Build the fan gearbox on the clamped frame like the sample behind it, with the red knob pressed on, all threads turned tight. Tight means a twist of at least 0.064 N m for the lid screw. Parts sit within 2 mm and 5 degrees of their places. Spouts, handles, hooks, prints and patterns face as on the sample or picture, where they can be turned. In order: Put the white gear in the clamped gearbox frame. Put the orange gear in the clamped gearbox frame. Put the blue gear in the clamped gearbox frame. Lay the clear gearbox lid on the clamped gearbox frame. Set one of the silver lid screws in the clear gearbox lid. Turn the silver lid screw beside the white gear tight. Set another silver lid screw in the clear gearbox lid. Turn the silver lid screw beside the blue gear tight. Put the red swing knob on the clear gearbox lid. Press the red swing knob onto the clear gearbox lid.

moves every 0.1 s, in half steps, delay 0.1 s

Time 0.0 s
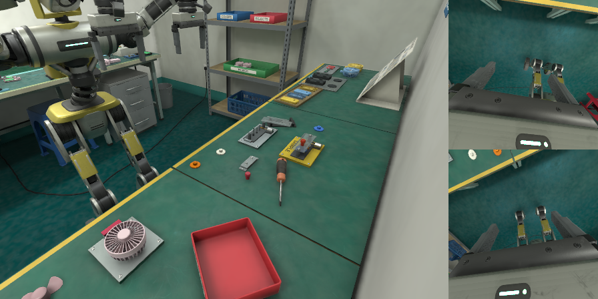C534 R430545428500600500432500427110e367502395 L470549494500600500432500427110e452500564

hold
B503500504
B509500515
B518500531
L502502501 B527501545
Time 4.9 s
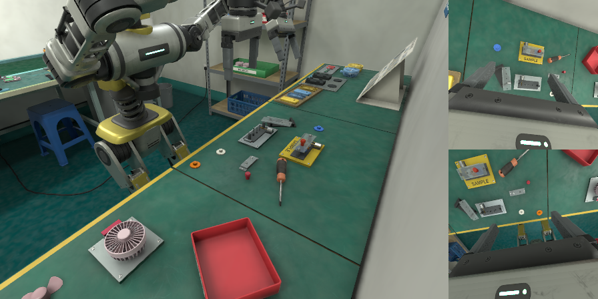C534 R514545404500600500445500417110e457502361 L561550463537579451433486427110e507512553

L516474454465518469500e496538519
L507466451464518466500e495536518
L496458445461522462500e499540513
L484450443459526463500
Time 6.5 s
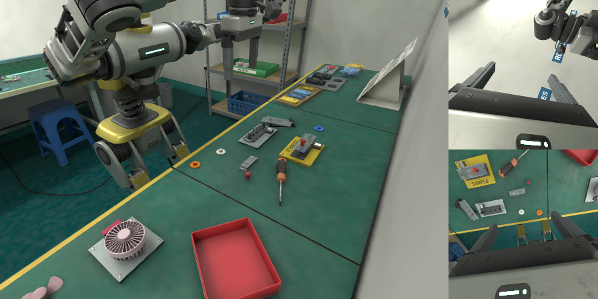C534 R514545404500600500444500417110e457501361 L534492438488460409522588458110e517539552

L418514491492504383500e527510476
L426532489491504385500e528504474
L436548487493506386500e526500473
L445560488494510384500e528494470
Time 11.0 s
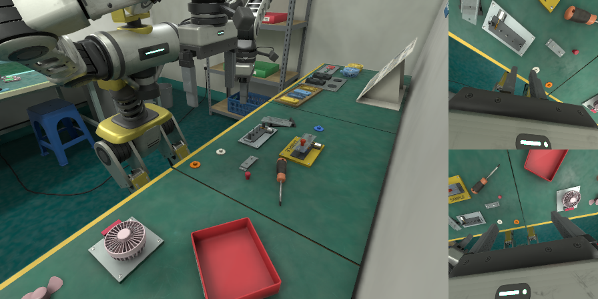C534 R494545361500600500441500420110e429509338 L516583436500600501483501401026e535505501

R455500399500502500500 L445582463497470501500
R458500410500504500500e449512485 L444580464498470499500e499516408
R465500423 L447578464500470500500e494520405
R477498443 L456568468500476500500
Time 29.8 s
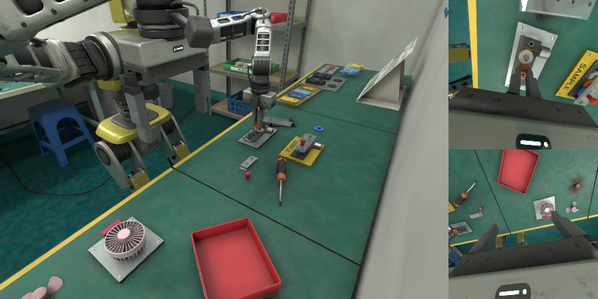C534 R483545336500600500439500421110e415513333 L533608452500600500584500445012e538528519

L501510498
L501510498
L500512500
L500512500
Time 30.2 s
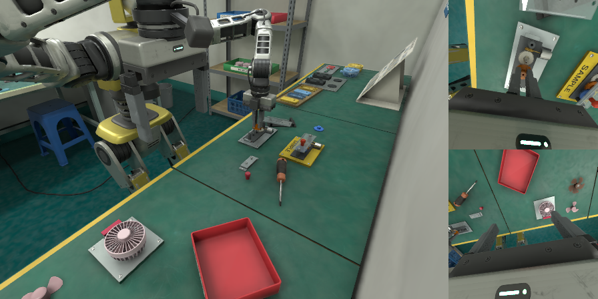C534 R483545336500600500439500421110e415513333 L533610452500600500584500445012e538529518

L500510500
L501510498
L501510498
L501510498
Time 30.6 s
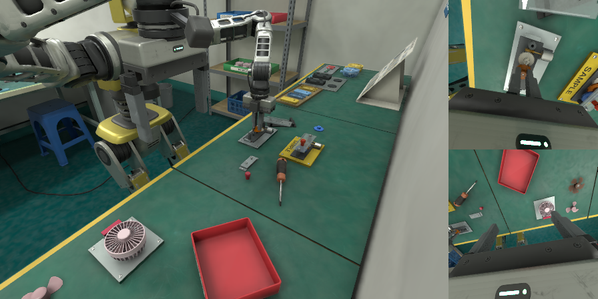C534 R483545336500600500439500421110e415513333 L533613452500600500584500445012e539530518

L501510498500500500511
hold
hold
hold
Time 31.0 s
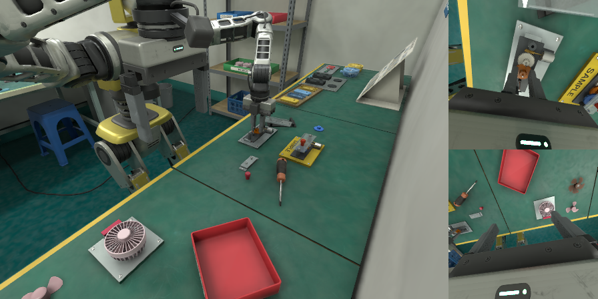C534 R483545336500600500439500421110e415513333 L534614451500600501584500445023e539530517

hold
hold
L499488502
L502474501
L511458501
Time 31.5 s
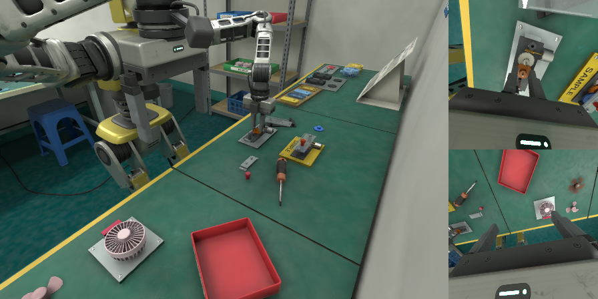C534 R483545336500600500439500421110e415513333 L534610452500600500584500445023e539529518

L523448504500500500503
L550460509e491482520
L579480514500502500500
L596492517500504500500
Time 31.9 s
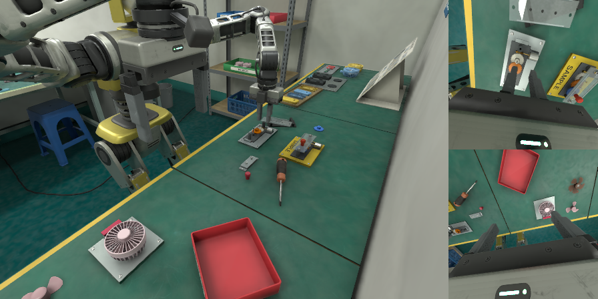C534 R483545336500600500439500421110e415513333 L544603453500600500583500445026e537526522

L602500518
L605504517500502500500
L605506517500504500500
L605510517
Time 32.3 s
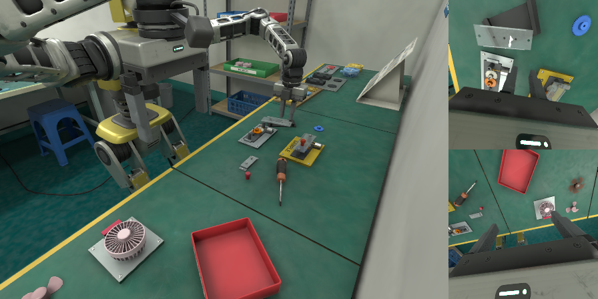C534 R483545336500600500439500421110e415513333 L567604458499600500582501443026e538529520

L605514517501504498500
L604516519
L600516517499504497500
L586518514
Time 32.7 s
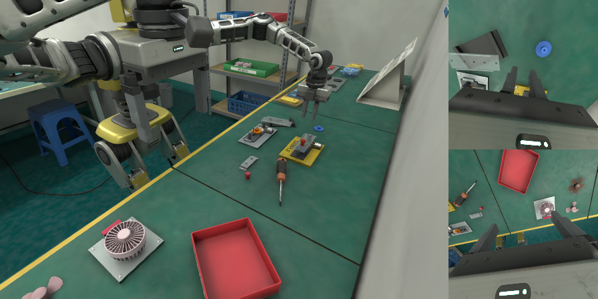C534 R483545336500600500439500421110e415513333 L589607462500600500581500441026e541533511

L565522511
L537524507
L515524502
L503516499
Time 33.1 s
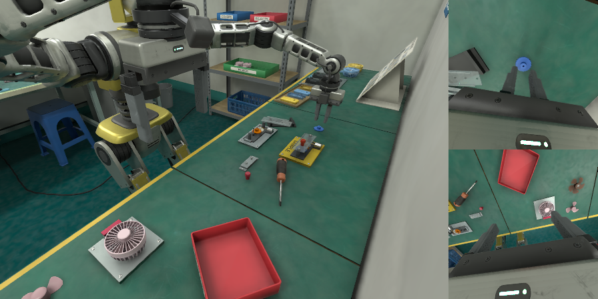C534 R483545336500600500439500421110e415513333 L599612464500600500580500441026e542538504

hold
L500500500
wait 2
L500506500
L500514500
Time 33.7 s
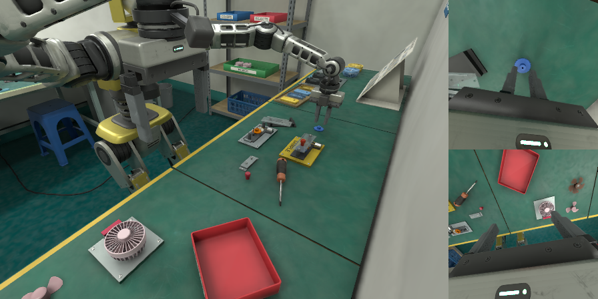C534 R483545336500600500439500421110e415513333 L599613464500600500581500441026e542538504

L500522500
L500524500
L499522502
L499518502
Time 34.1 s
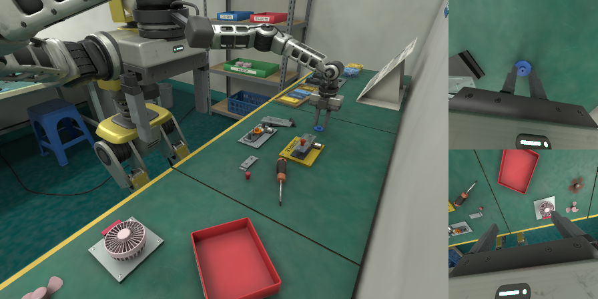C534 R483545336500600500439500421110e415513333 L599617464500600500581500441026e542541503

L500510500
L500506500
L500502500
hold
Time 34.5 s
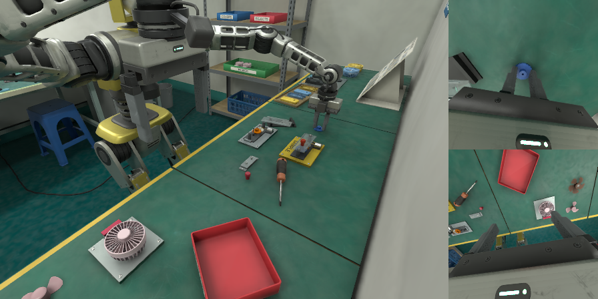C534 R483545336500600500439500421110e415513333 L599619464501600500581499441026e542541503

L500500500500502500475
hold
hold
hold
